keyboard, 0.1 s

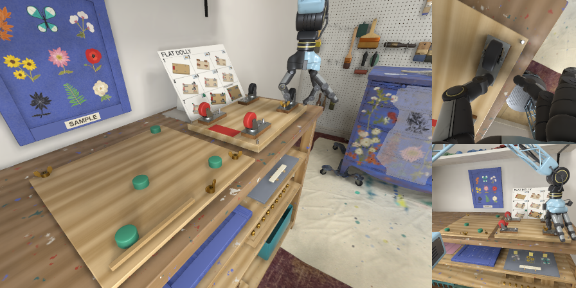R 316 245 792, 1 100 1, 96 0 -29, 42, tips 0 -35 176, 30 120 161, 0 30 178, -30 124 157. Base. Camera 321, -2 48 88, 100 4 0

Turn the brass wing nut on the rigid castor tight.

> a3 s8 x2
